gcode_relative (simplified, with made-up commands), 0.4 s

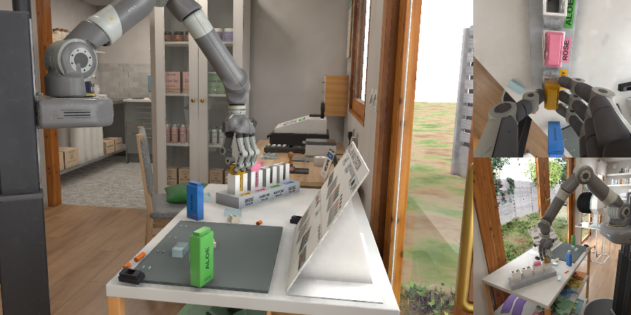R 585 -18 138, 0 -5 -100, 39 -92 5, 21, tips 0 -24 176, 30 20 178, 0 20 178, -30 19 178. Base. Camera -69 -1455 438, 41 90 -17, 91 -41 1

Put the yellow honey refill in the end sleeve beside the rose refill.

G91 G1 X0.4 Y0.1 Z-6.4 A0.0 B0.0 C0.0 S19.6
M100 (thumb) 0.0 -22.8 8.2
M100 (index) 0.0 11.0 4.2
M100 (middle) 0.0 13.8 5.0
M100 (ring) 0.0 12.8 4.4
